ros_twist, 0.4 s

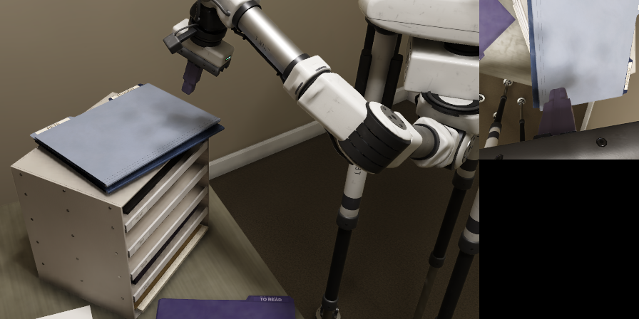R 363 -509 1225, -9 -30 -95, -21 -93 31, 0. Camera 1296 -178 1776, -78 -19 -59, -25 97 3

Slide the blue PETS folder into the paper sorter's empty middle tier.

twist: {linear: {x: -0.042, y: -0.226, z: -0.041}, angular: {x: -0.21, y: 0.05, z: -0.15}}
gripper: {position: 0.000}
